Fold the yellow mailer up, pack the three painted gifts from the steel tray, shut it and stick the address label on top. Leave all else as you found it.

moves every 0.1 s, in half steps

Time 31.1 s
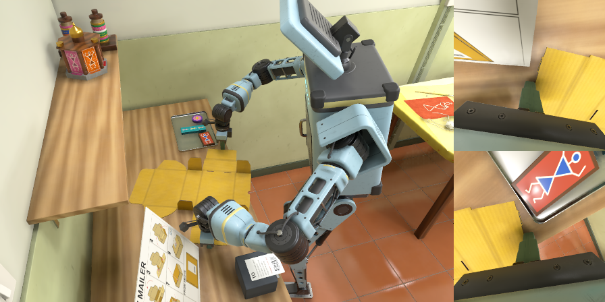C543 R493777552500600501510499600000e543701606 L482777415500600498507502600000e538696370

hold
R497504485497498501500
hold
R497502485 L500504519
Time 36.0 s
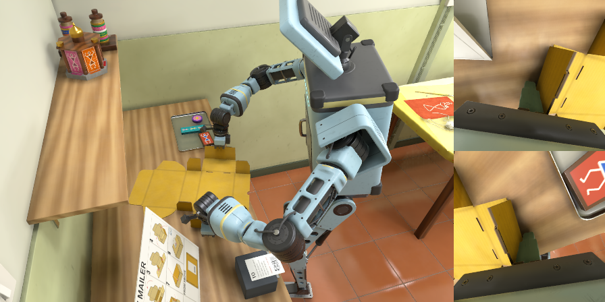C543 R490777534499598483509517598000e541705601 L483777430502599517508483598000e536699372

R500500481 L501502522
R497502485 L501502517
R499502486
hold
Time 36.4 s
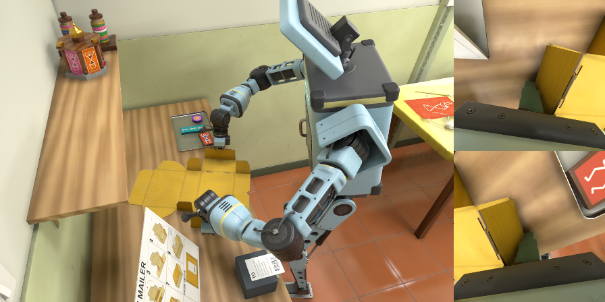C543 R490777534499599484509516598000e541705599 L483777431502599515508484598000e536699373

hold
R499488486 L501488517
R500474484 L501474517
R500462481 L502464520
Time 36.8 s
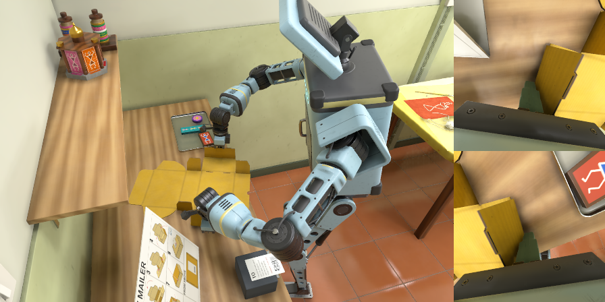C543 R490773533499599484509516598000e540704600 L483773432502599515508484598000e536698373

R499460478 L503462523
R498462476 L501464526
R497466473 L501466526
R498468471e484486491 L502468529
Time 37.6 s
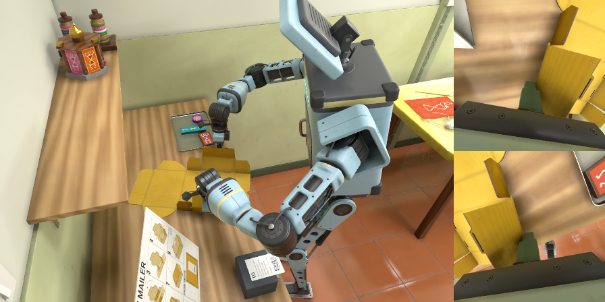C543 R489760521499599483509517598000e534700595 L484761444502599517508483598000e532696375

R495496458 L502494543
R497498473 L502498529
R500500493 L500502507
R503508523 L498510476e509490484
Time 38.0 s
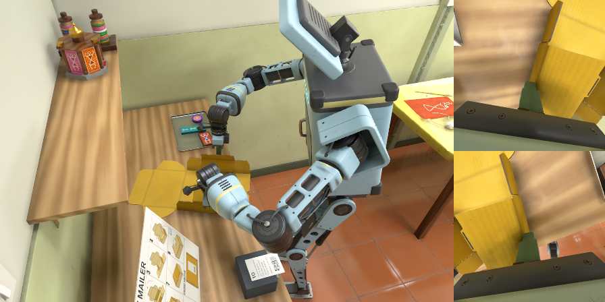C543 R489760517499598483509517598000e532700591 L484760448502598517508483598000e529697378

R504518549 L496518451
R506528561 L494526439
R506530564 L494530436
R505518563 L493520438
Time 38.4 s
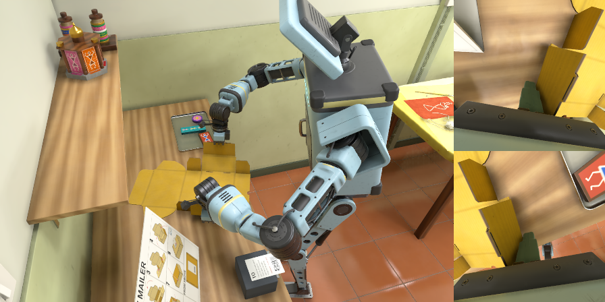C543 R490765528499598482509518598000e538701599 L483765437502598517508483598000e534696372

R507504560e524488542 L495504441
R514498550e523486539 L496490449
R522498541502500501511e525490536 L498482457
R534498529509500505500 L496472467497508501500
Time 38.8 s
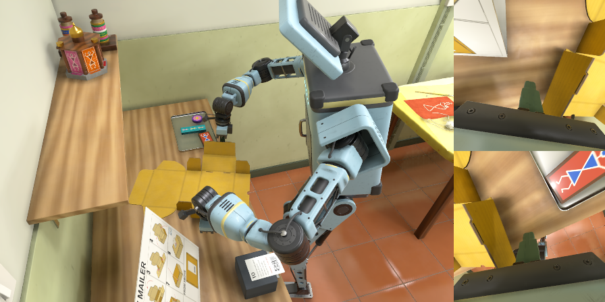C543 R493765541498599484508516598005e543699607 L482763424502599517508483598000e538693367

R546500520514500511500 L498464480495516501500
R555500509520502514500 L499452490495518501500
R563498500520502514500 L501448498493518500500
R565496492521502512500 L501448505493518500500
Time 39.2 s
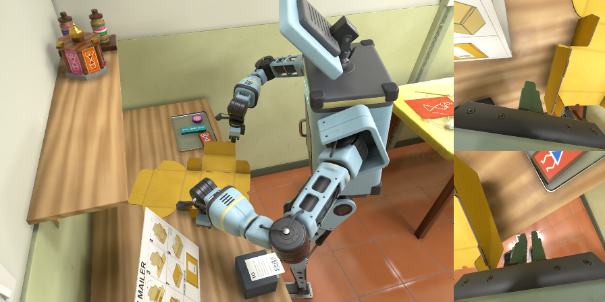C543 R506765542488599497508504600011e548699612 L482753423503599512522487597000e538689366

R564498486521502515533 L504452514495520501538
R560498477520500528500 L503458523494532503500
R554496471521500540500e492532470 L502464529492544505500
R550494462519500546500e486544450 L504470537492550505500
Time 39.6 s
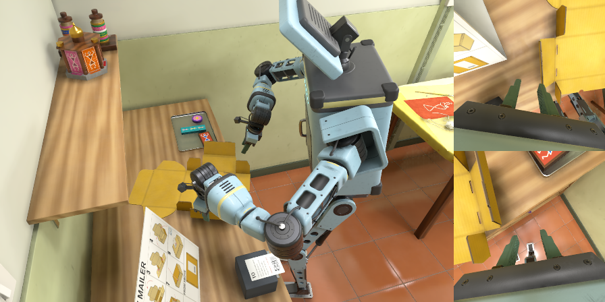C543 R518764537465593513510490599044e547704608 L482744428502600507547493588038e534686368

R546492457518500548500e483554434 L503476539492550505500
R532492465514500539500 L502484532494540503500
R517494475512500528500 L503492523495528501500
R514496480508500521500e485518454 L503496518496522502500e487492511
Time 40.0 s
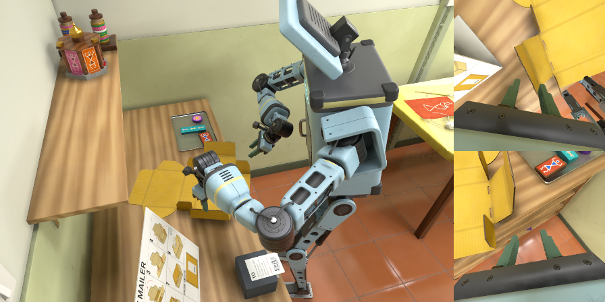C543 R525762530442579521514483598044e545714596 L483741434501600501569498572038e529686372

R516496477507500520500e440474437 L501498517496520502500
R513494478503500518511e418446426 L501498522497526505540
R506492474495498513500e449464449 L502506529497540510540
R504494465484498507500e484494476 L503512534496548514540
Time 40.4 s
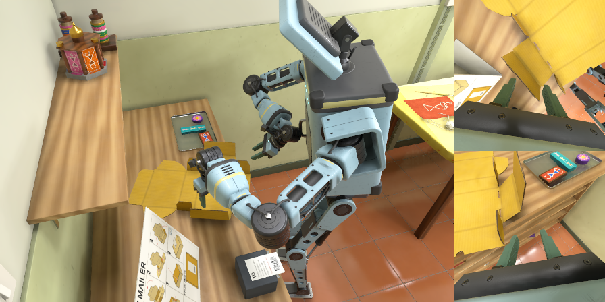C543 R528761524432571519514487598044e533708583 L483741440496600499585504553062e527685375

R499492462481496505500e495500488 L505518538494552518529
R494492464481494505500 L505522538494552518500
R490490462480494507500 L504526537495552516500
R490490462480494507500 L502528536495552516500
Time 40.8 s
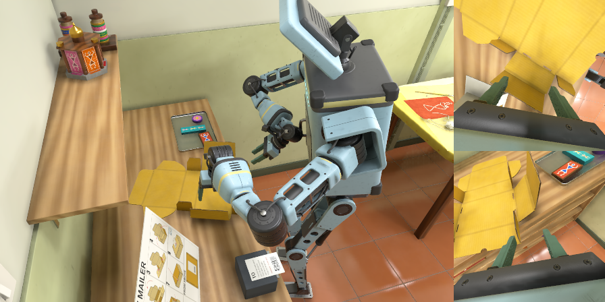C543 R526759516429570506511502599055e532708581 L484746448483599499597517516084e525687378

R490490462481494505500 L504526537495550516500
R492492470485496505500e495496492 L505518531497542512500
R496496484 L503508515499522506500
hold
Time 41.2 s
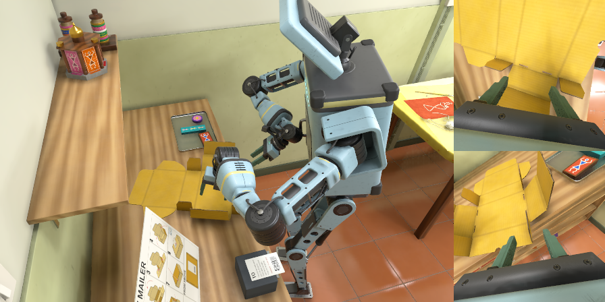C543 R525757510427568499508511599055e532708580 L485749453476597502597524491084e524689380

hold
L500500500
hold
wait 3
R472524500496500500495 L500498500
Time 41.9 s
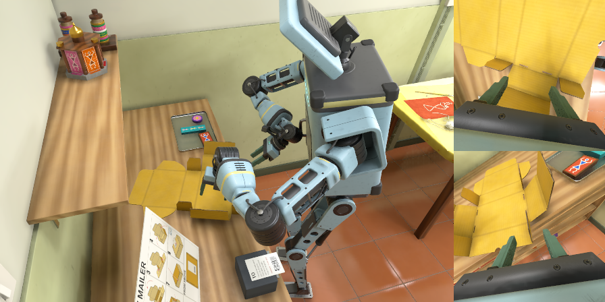C543 R524758510427568499508511599055e532708580 L485749453476597502597524492084e524689380

R446546496493500500480
R441550498e501496510 L500500500
R454540499500500500479e497496501
R475522499500500500500e498498499
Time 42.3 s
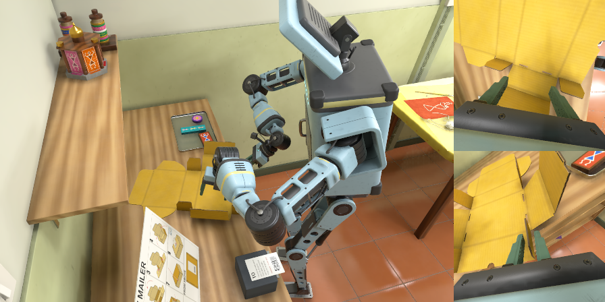C543 R513768510426568498509513599017e532707582 L485749453476597502597524492084e524690380

R494506499
hold
R500500500500500500483
R500500500
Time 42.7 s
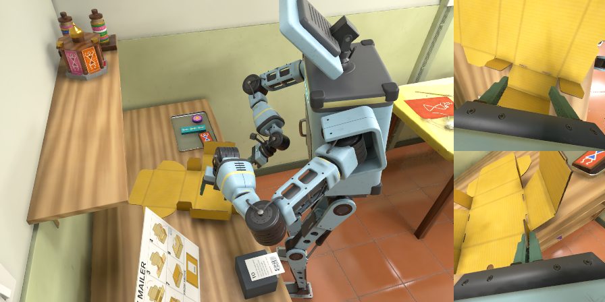C543 R513768510426568497509513599003e532707582 L485749453476597502597524492084e524689380

hold
hold
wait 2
R498500499500500496500
R492496498508498475500
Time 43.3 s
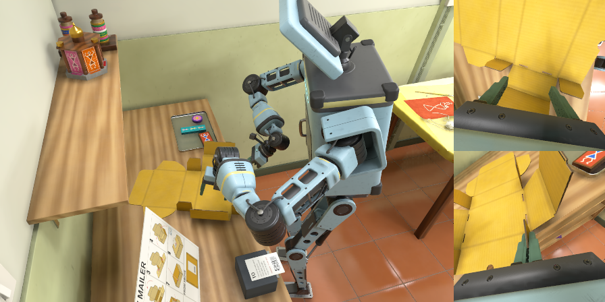C543 R513768510429570498509512599002e532707582 L485749453476597502597524492084e524689380

R484492495515496451500
R480492495519494439500e469446493
R478494494519494437500e468448483
R478496494516492437500
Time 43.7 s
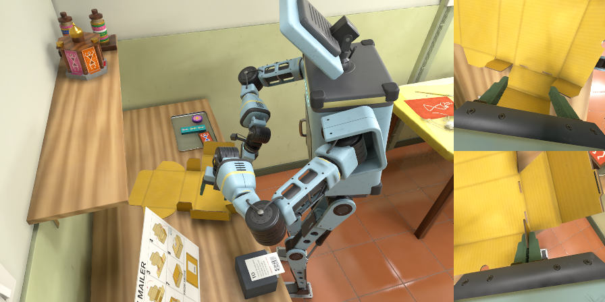C543 R508766509465593507506495600002e526697581 L485749453476597502597524492084e524689380

R477500496516488437500
R479502497511488439500
R479504497504492438500
R479506499500496437500
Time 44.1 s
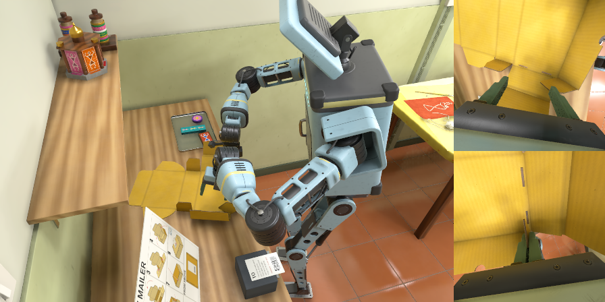C543 R503766508509599512494489599002e523693574 L485749453476597502597524492084e524689380

R481508500498498441500
R483510501497500447500
R483512501497500454500
R487510502497500461500
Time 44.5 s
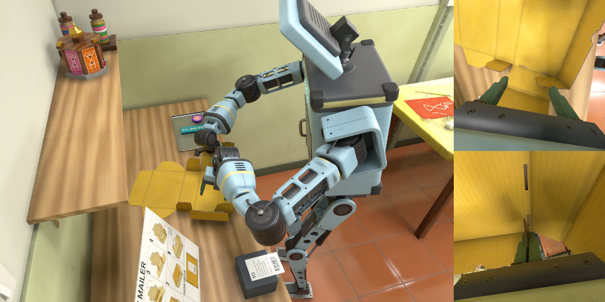C543 R500768508546588509490495599002e522697562 L485749453476597502597524492084e524689380

R490510501497500473500 L498504499
R494508503498500480500 L497506498
R495508501497500485500 L498506499
R495508501499500486500 L498506499
